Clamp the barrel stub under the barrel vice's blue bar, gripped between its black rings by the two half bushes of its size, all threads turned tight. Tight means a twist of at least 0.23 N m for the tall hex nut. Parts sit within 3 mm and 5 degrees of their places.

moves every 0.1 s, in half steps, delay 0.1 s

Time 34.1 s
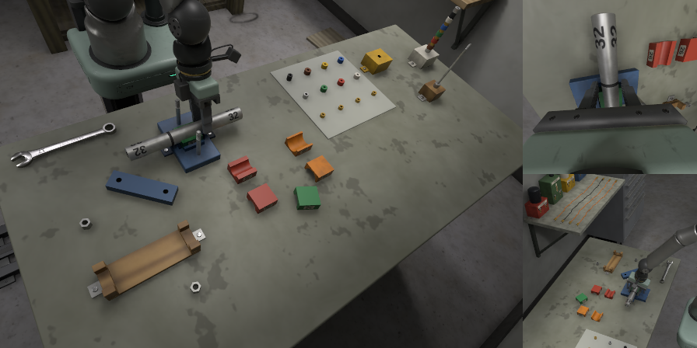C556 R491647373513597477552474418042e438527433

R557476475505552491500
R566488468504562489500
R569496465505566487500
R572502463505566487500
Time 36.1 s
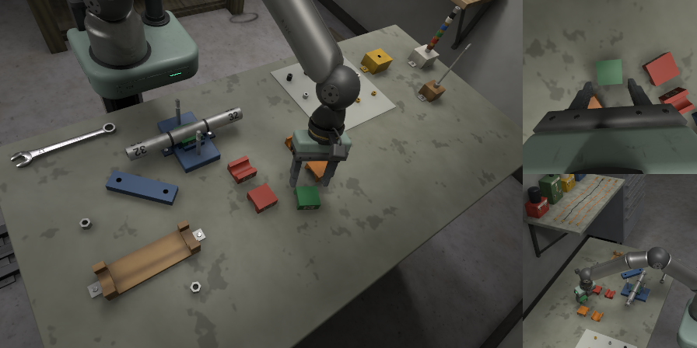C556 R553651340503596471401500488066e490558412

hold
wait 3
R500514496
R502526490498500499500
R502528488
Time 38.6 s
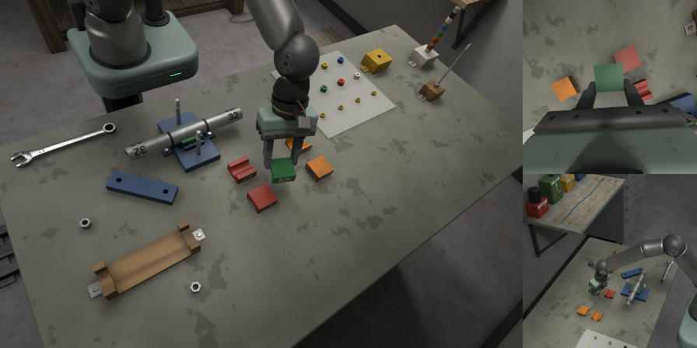C556 R530640348509595471404501474050e469540420

R411460541501484503500
R411462541502484501500
R411460541500484500500
R410460540500484500500
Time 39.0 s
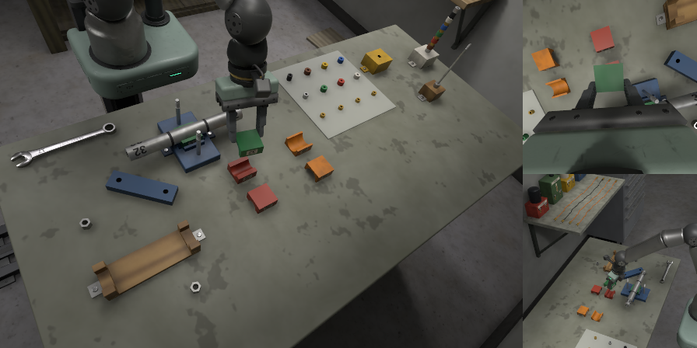C556 R510632357512595473408501462050e449530430

R411462541499484502500
R410466540499484502500
R410480540500482500500
R412500539500484500500
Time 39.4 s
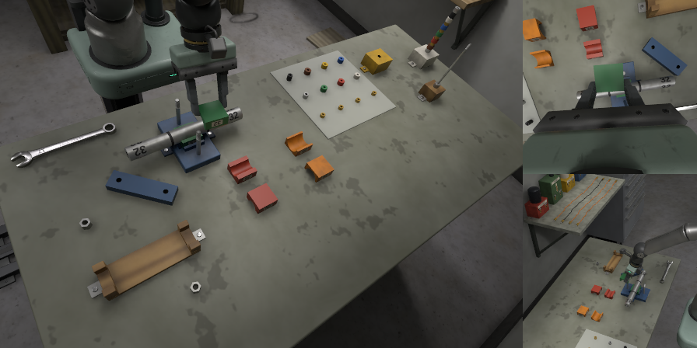C556 R493625365515595474413500451050e434526439

R442538527500490500500
R474570511501496503500
R493566502501498503500
R497544501
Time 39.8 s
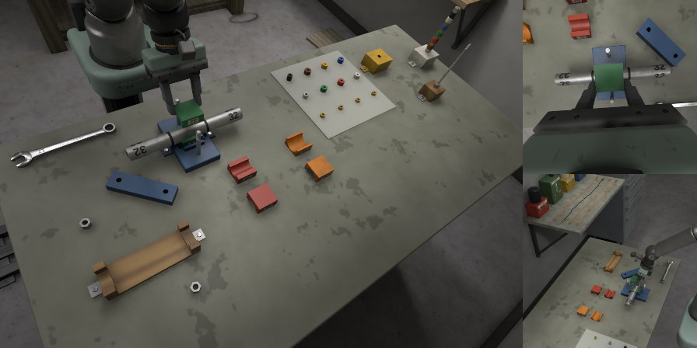C556 R482636370516596475416500445050e428526442

R499520502
hold
R500500500
hold
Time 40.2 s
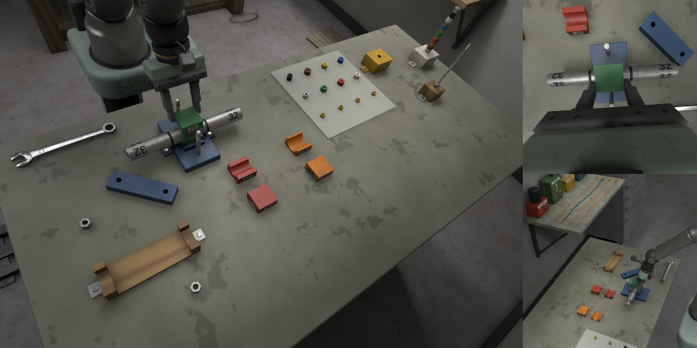C556 R482639370516595475416500445050e430526441

hold
R500498500
hold
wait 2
R500510500
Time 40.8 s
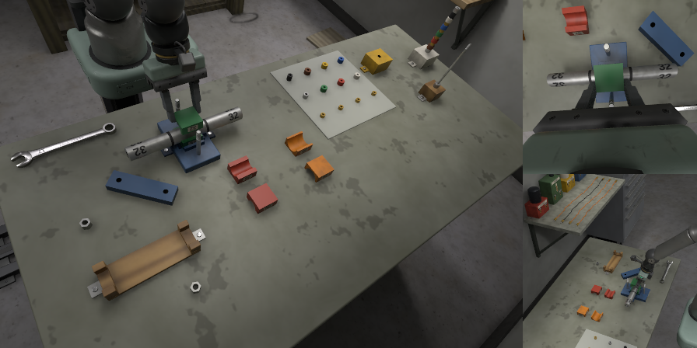C556 R482639370516595475416500445050e430526441

R501520498
R501524498
R500522500
R500518500
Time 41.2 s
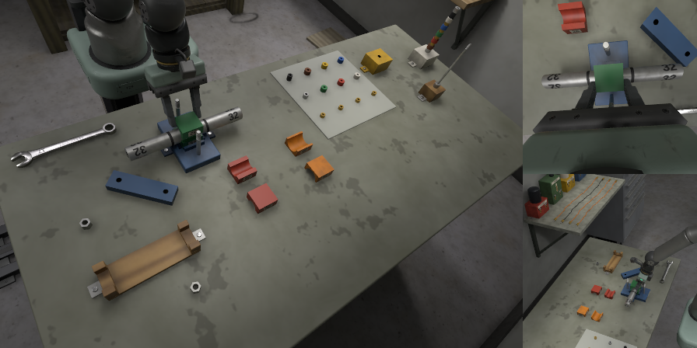C556 R482644370516595475416500445050e433526438

R500512500
R499506502
R500502500
hold
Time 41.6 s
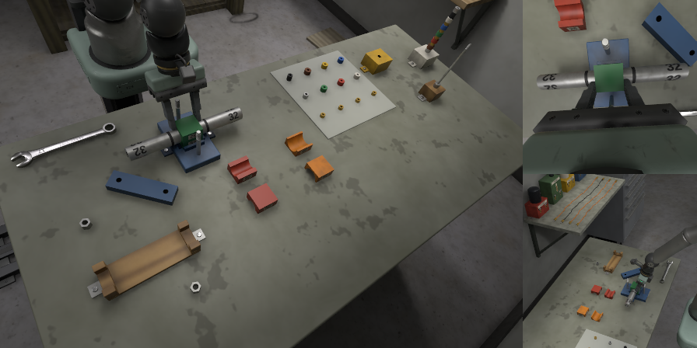C556 R482646370516595475416500445050e434527437

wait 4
R500502500498500499511
hold
hold
hold
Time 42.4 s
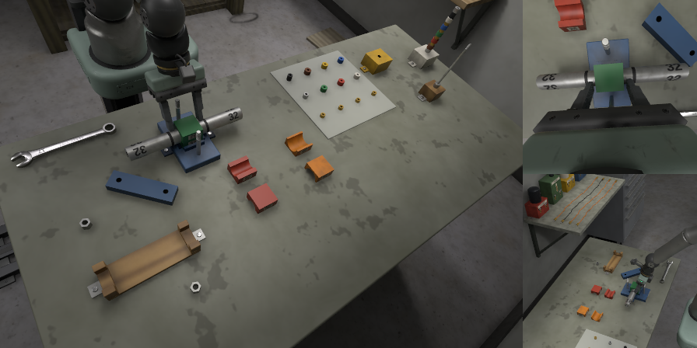C556 R482646370517595474416500445061e434527437

R499490497
R498474495502498501500
R486468480502488501500
R468472455501470503500
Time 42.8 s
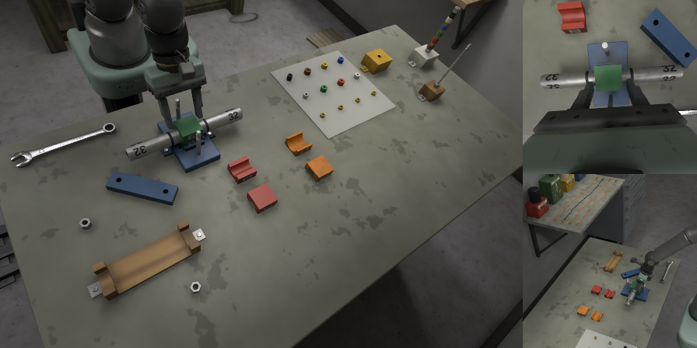C556 R481641368517595476419500442061e432526439

R454478435501458503500
R449484427502452501500
R448490422502450501497
R447494420500448500500
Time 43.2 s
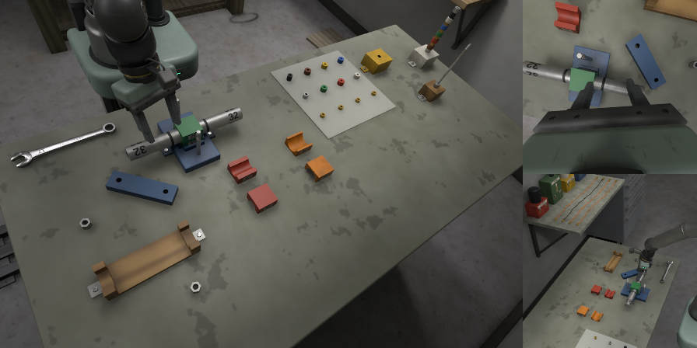C556 R470638353523596485444501417061e436527431

R449502420498448499500
R455514423498450499500
R471536437498460499500
R495560462499476497500e528530432
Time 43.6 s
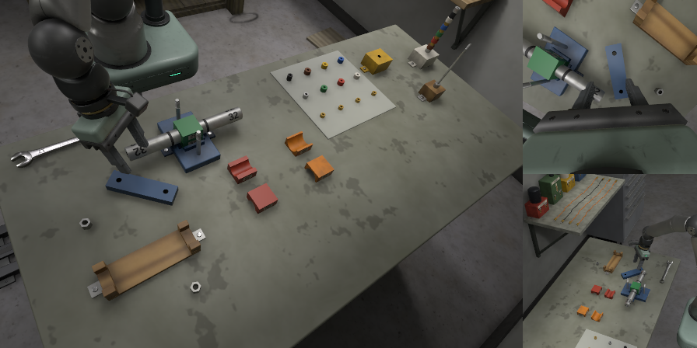C556 R460641336528596494476501403058e441533414

R510562485498490499500
R513548494
R507526498
R504510500
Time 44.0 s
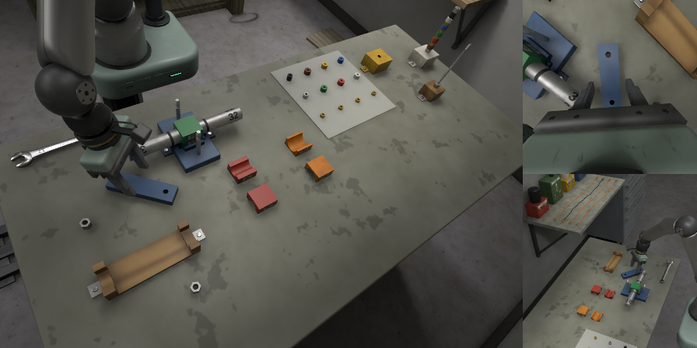C556 R462652334529596494481500402058e445537406

R502502501
hold
hold
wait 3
R503514499
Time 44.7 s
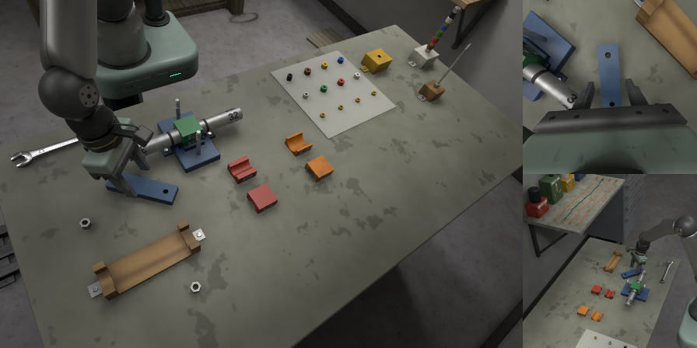C556 R463652334529596494480500402058e446537406

R507528498
R507532498
R504524500
R503514499
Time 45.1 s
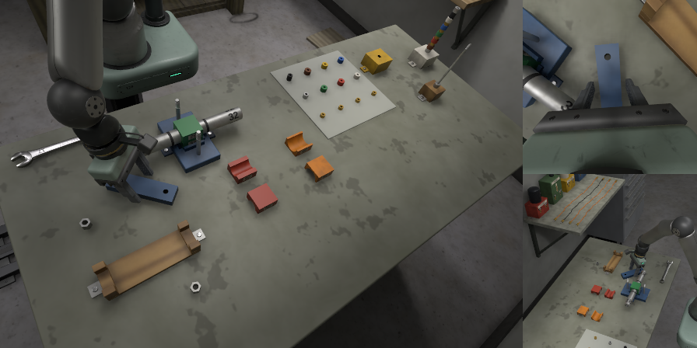C556 R464658334529596494480500402058e447539402

hold
R500500500
R500498500500500500472
hold
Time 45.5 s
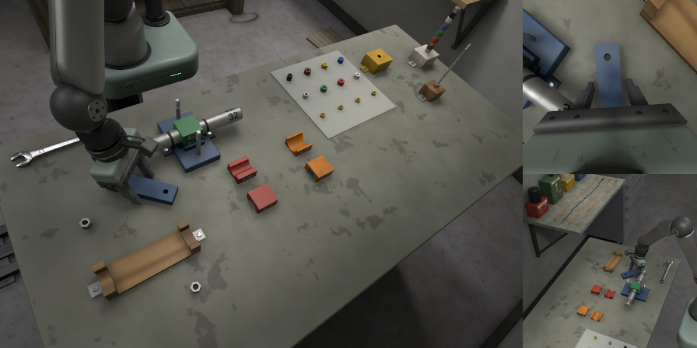C556 R464659333529596494480500402055e447539402

R500500500
hold
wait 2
R500486500
R500470500
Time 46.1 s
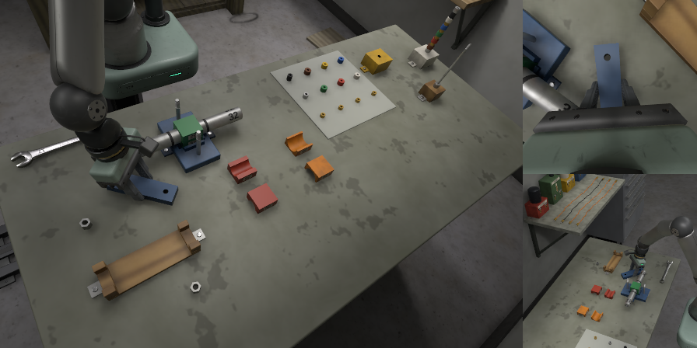C556 R464658334529596494480500402040e447539402

R500448500
R501430503500502500500
R509422514500512500500
R518426531502520501500
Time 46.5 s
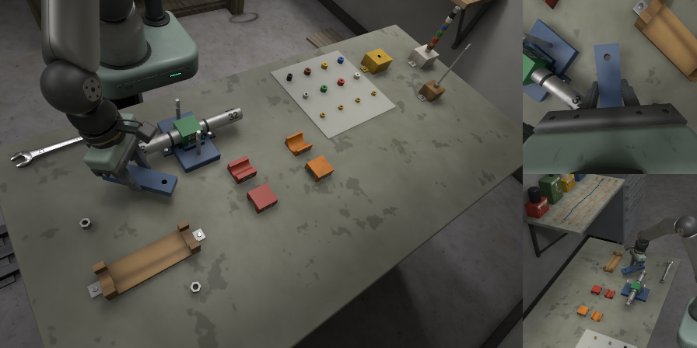C556 R465645335528596493476500403040e444534411

R524440544502526501500
R527456547499532502500
R529468548499532502500
R529472548500532500500
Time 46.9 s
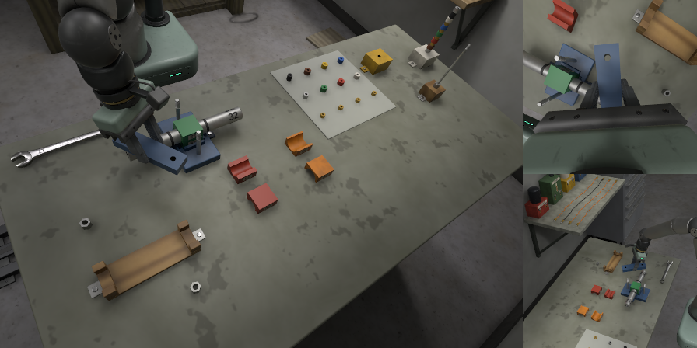C556 R471635345524596488455500411040e440529426

R527476547500532500500
R528478549501532498500
R529478548501534498500
R526480549501532498500
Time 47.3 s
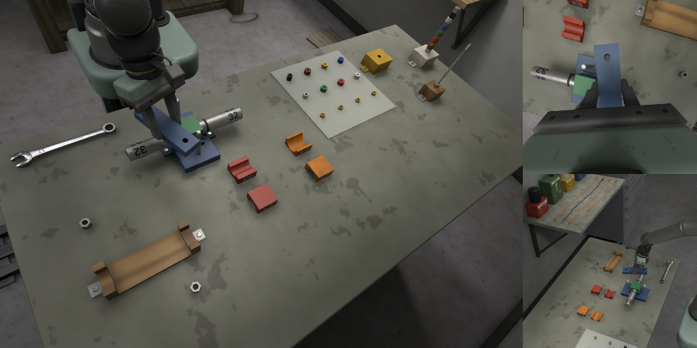C556 R477631356520596482434500425040e433527436

R525482546499530497500
R525484542499530497500
R522490536499526497500
R516498530499518497500
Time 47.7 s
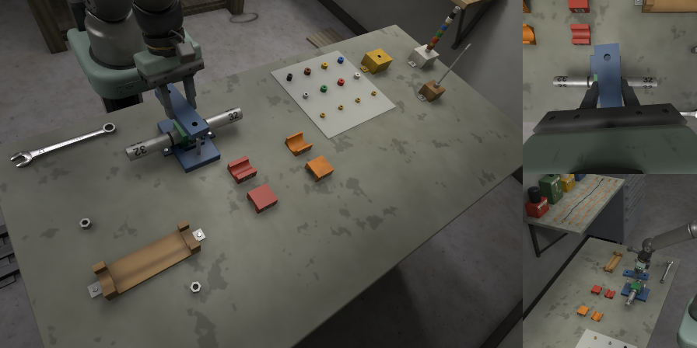C556 R483628365517596477419500441040e427526442

R509508516500510500500
R502516505500504500500
hold
R499500502
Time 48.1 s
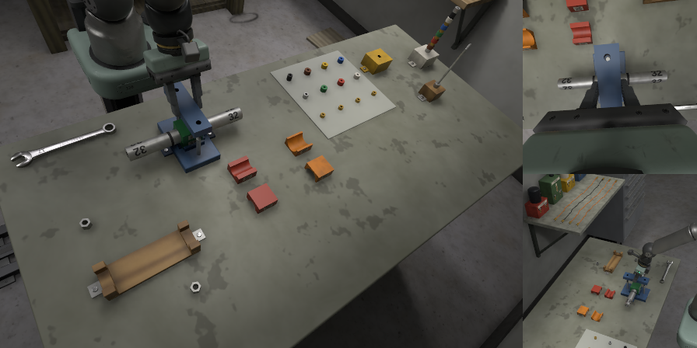C556 R484631367516596476416500445040e428526442

hold
hold
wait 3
R500498500
R500502500
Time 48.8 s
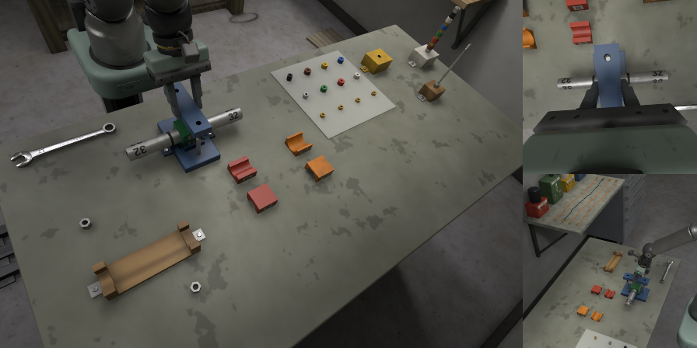C556 R484632367516596476416500445040e428526442

R500506500
R499506502498502499500
R499506502
R500506500
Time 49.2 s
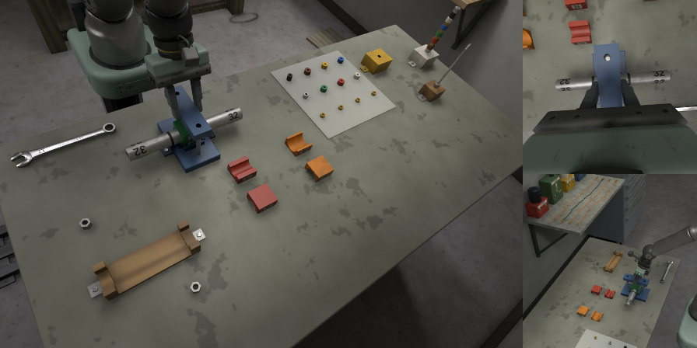C556 R484634367517595475416500446040e429526441

R500506500
R499506502
R497506501
R500506500
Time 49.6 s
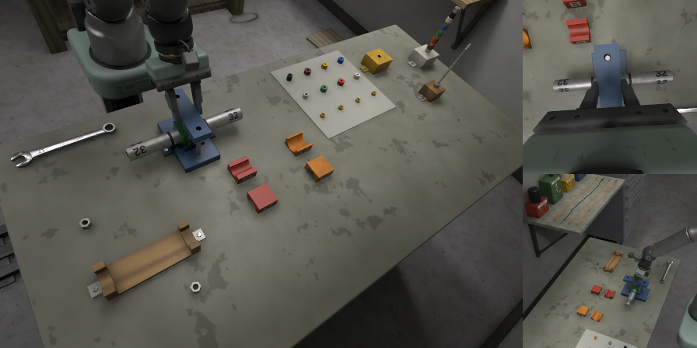C556 R484636367516595475416500446040e431526440

R500504500
R500504500
R500506500
R499506502
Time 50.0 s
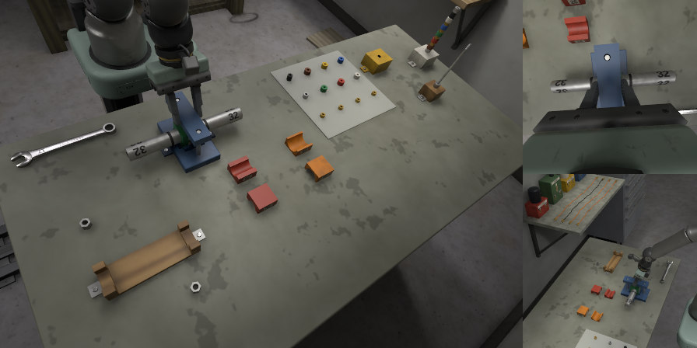C556 R484638367517595475416500446040e432527439

R497506501
R497506501
R500506500
R500506500
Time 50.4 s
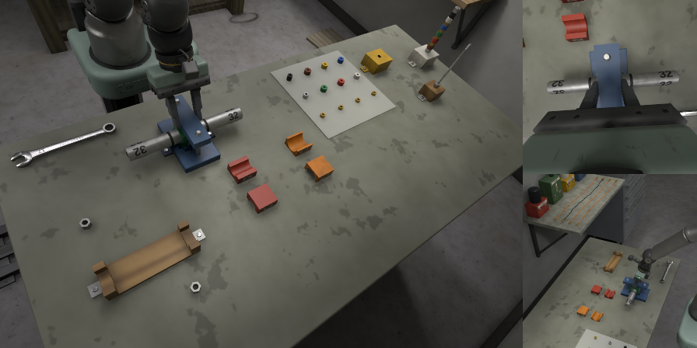C556 R484641367516595475416500446040e434527438

R499504502
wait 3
R500496500
hold
hold
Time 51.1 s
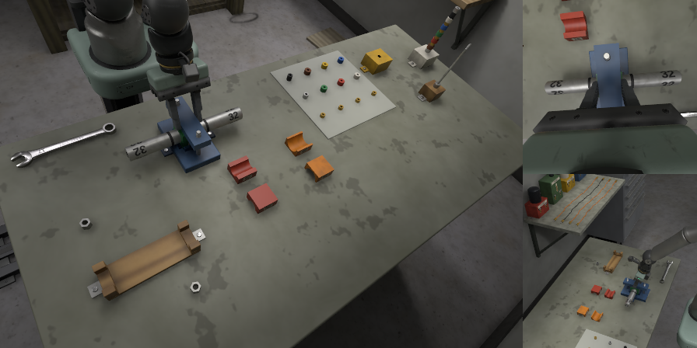C556 R484642367516595475416500446040e434527437

R500500500500500500513
hold
hold
hold
R500490500
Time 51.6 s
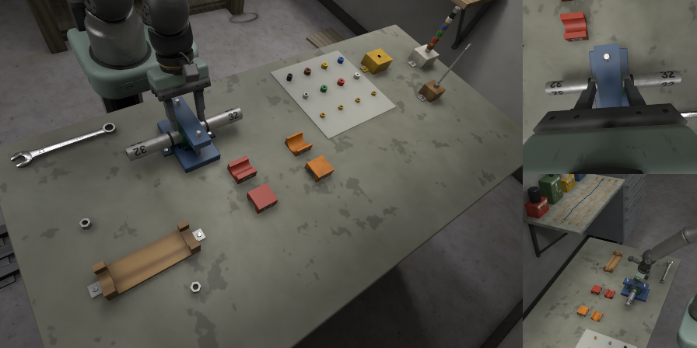C556 R484642367516595475416500446053e434527437

R500470500
R501452487501494503500
R506442462502484507500
R511456433502474511500
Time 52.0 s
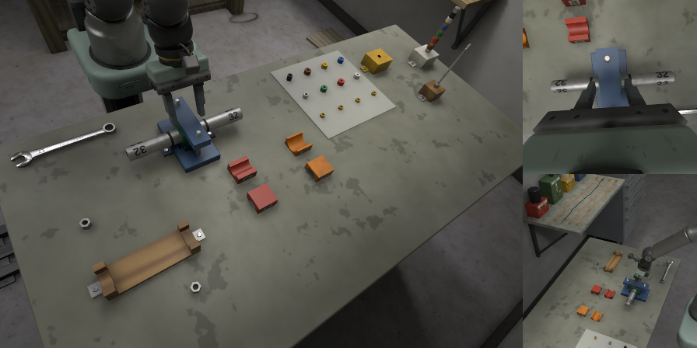C556 R484634365516596476418499443053e432526439

R513484411503466514500
R515506399503460514500
R517516395503458514500e580528419
R514518396504458512476
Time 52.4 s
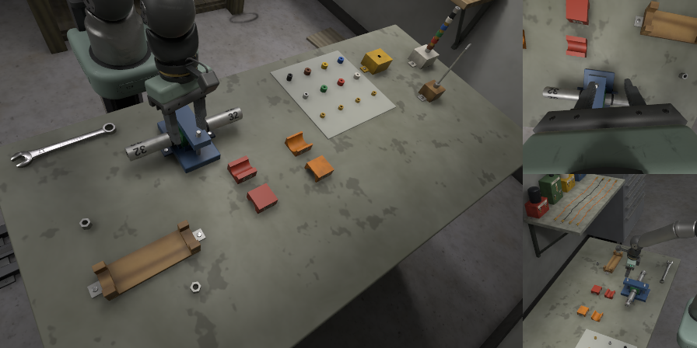C556 R487631345512598482437493423053e448531424

R516520397504458512500
R514520396503458510500
R516518397503458510500
R516518397505458510500
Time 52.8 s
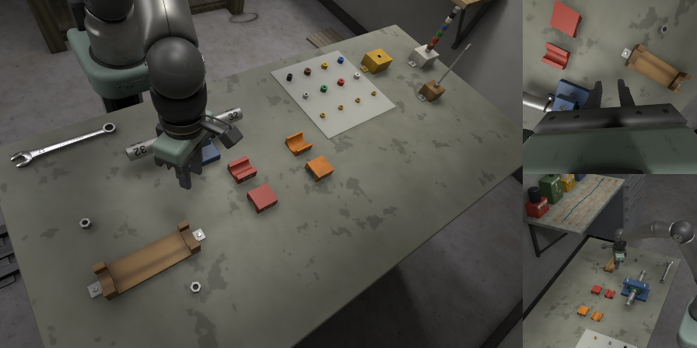C556 R491635321508599489466492406029e459542403

R516518397505458508500
R514520396505458508500
R516524397506458507500
R517534406506462507500
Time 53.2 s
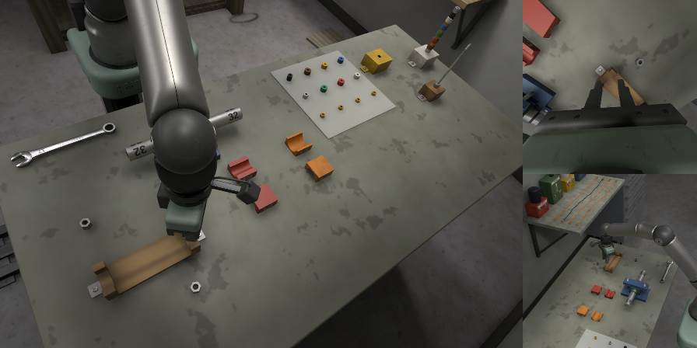C556 R494639301503600495494495400029e463556386

R512548423505470504500
R509554450502480501500
R504546478
R501528496498498499500
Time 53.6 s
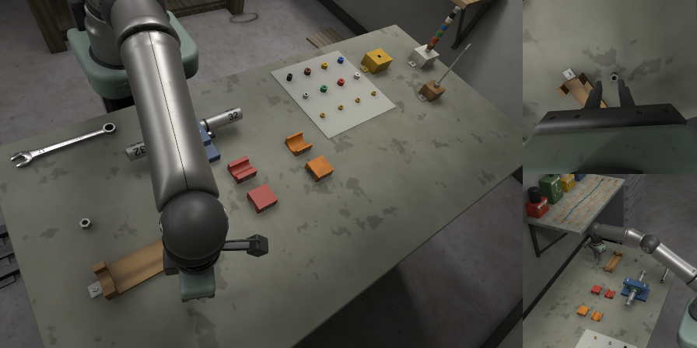C556 R496651284500600501519500402029e465581368

R500512500
hold
hold
hold
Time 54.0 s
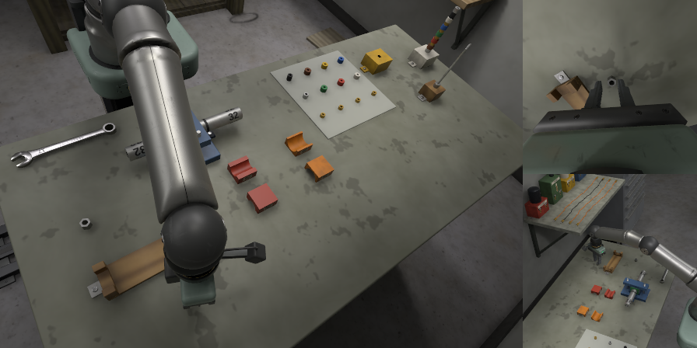C556 R496653284501600500519500402029e465581368

hold
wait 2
R500514496499500502500
R499526491
R500528494
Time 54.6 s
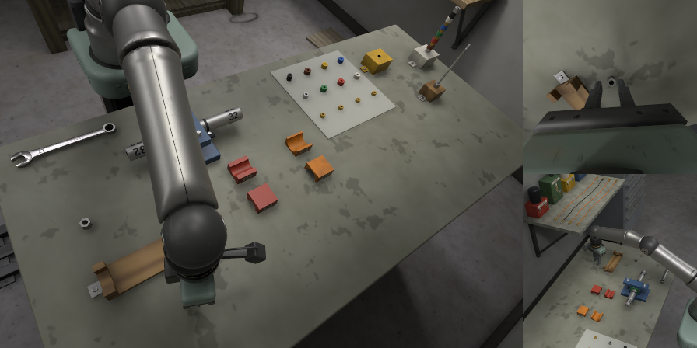C556 R496655284500600500519500402029e465583367

R498522499
R500514500
hold
R500500500
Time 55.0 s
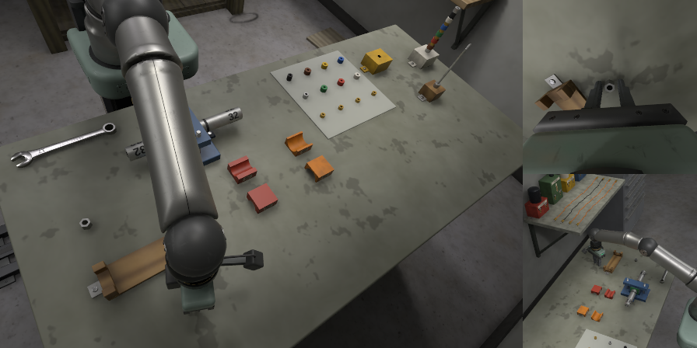C556 R496659283500600500519500402029e465584367

R499498502500500500483
hold
R500500500
hold
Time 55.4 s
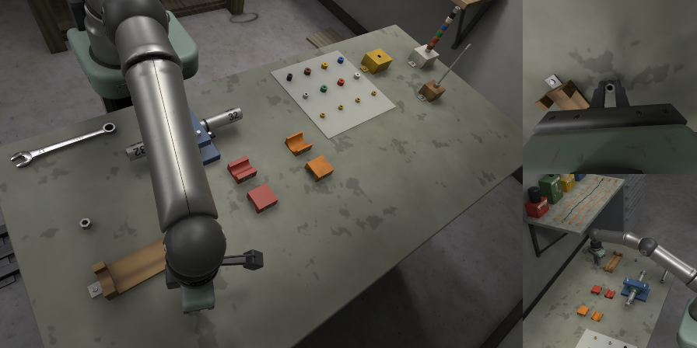C556 R496659283500600500519500402016e465584367

hold
R500500500500500500495
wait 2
R500480500
R500460504500498500500
R497448529500484500500
R495448558500466500500e498414551
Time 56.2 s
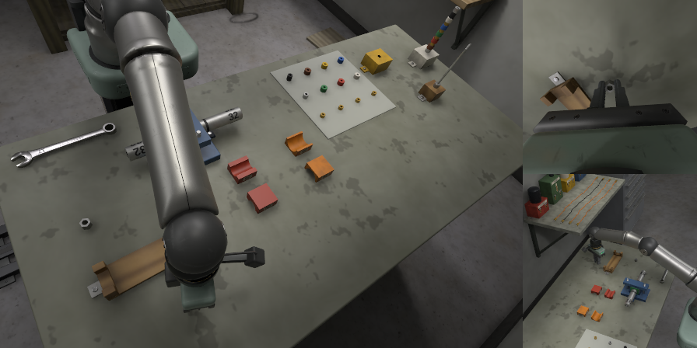C556 R496654284500600500521500402016e464578369

R494450581500454500500e491398567
R494460594502448501500
R492466598502444501500
R494470599500444500500
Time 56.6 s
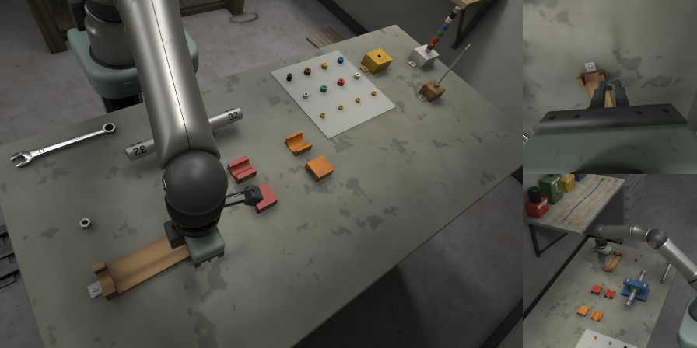C556 R495644303500600499555499416016e461556385

R494470600500444500500
R492470600502444501500
R490472597502444501500
R492472598502444501500
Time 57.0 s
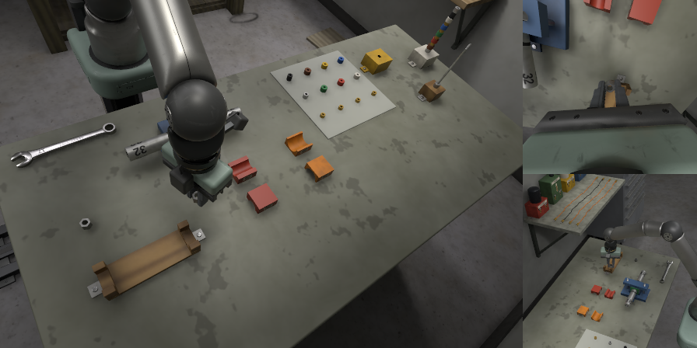C556 R493637325500600499585499448016e452541401

R492470598500444500500
R492472598500444500500
R492478593502448501500
R494486583502454501500
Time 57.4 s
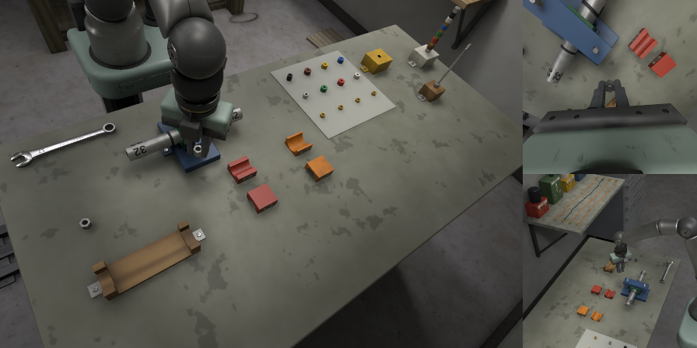C556 R491631347501600499599499489016e444532417

R496504554500468500500
R500520523500486500500
R502518505
hold
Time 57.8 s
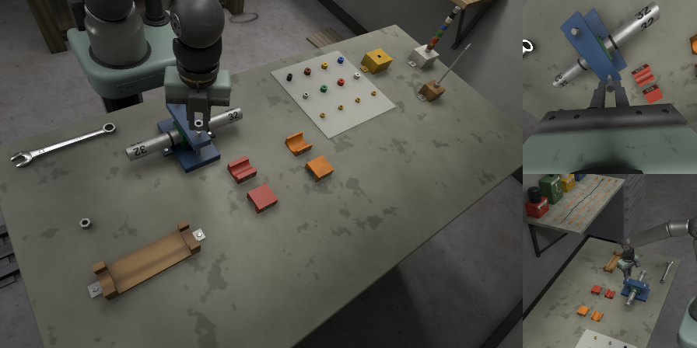C556 R491632357501600499600499509016e442531421

hold
hold
hold
hold
hold
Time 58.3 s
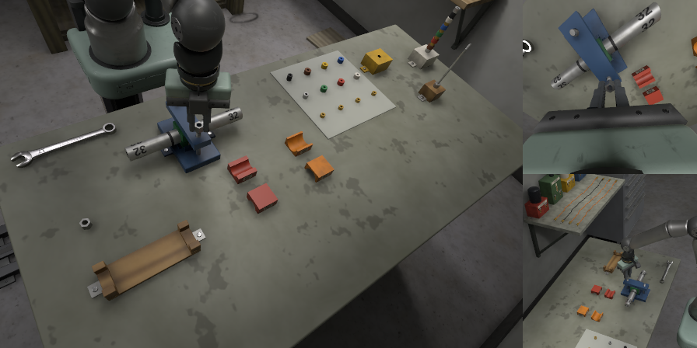C556 R491633357501600499600499508016e442531421

R498502499
R497506501
R499508502502498501500
R500510500
R500510500
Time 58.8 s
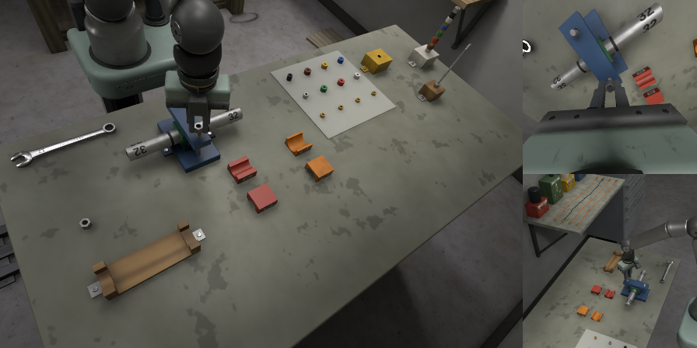C556 R491634357500600500600500509016e443531420

R500508500
R500510500
R500510500
R500508500
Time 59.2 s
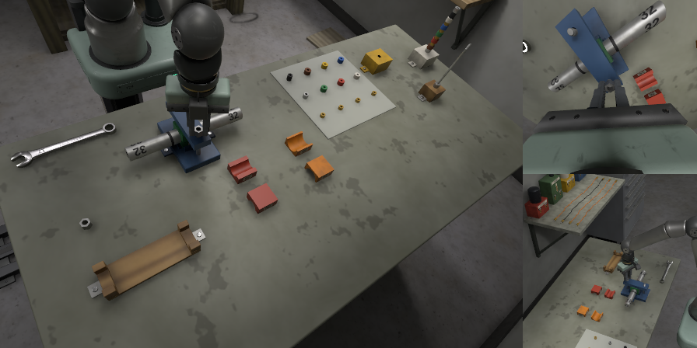C556 R491636357500600500600500509016e443531419

hold
hold
R500502500500524500508
R500502500500550500500
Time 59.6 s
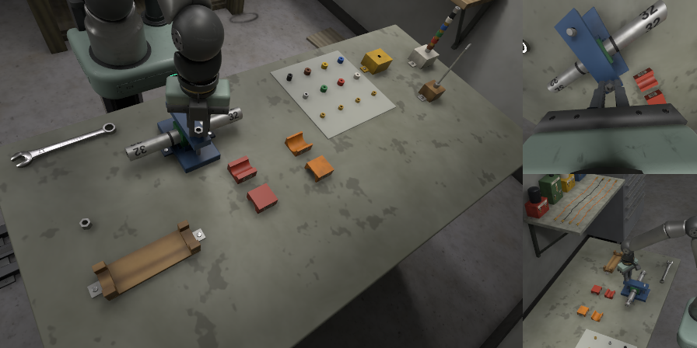C556 R491637357500600500600500502016e444531419

R500502500500578500500
R500502500500602500500
R500502500500612500500
R500502500500614500500
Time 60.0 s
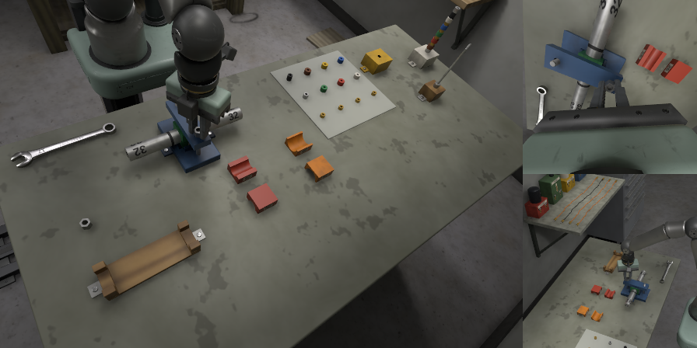C556 R491637357500600500576500435017e445531420

R500502500501614498500
R500502500501614498500
R500502500500614500500
R500502500502614501500
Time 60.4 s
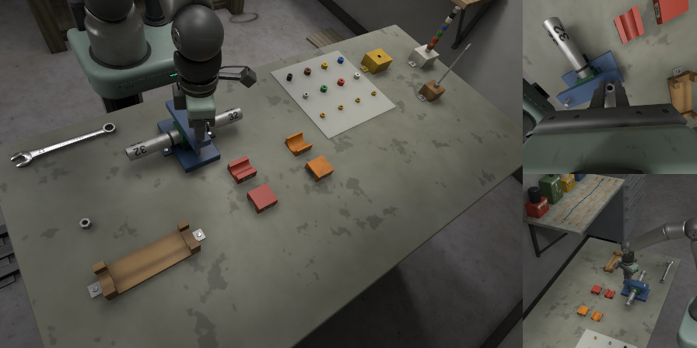C556 R491637357500600499499499400017e447531421

R499502502501614498500
R499502502501614498500e513500511
R499502502503612499500
R499502502502612501500
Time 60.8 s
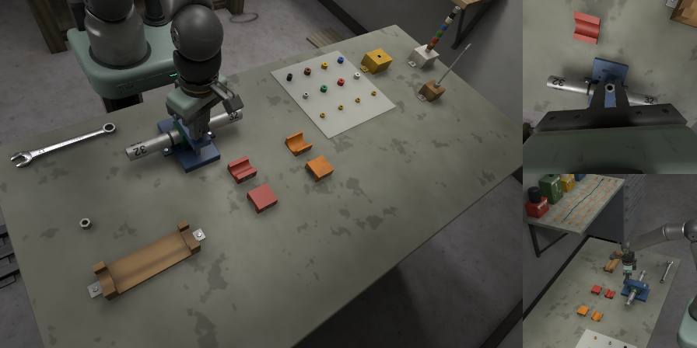C556 R491637357501600499423500437017e449531423

R499502502502614501500
R499502502501614498500
R499502502501614498500
R499502502503614499500
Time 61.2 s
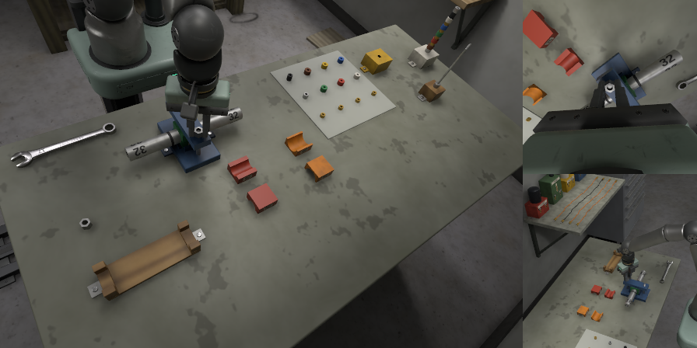C556 R491637357501600499402501519017e451531424

R499502502503614499500
R499502502501614498500
R499502502500614500500
R500502500502614501500
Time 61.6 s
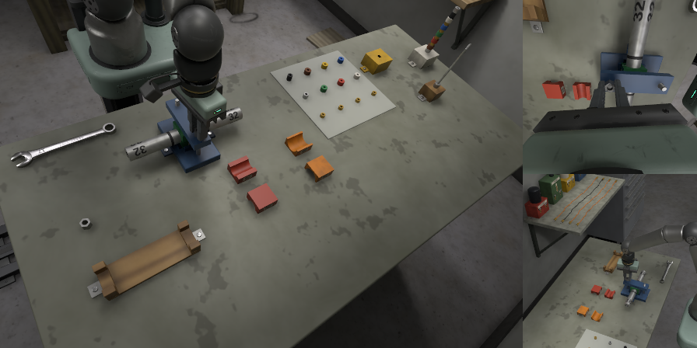C556 R490637357500600499453501588017e453532426

R500502500501612498500
R500502500501608498500
R500502500500588500500
R500502500500562500500
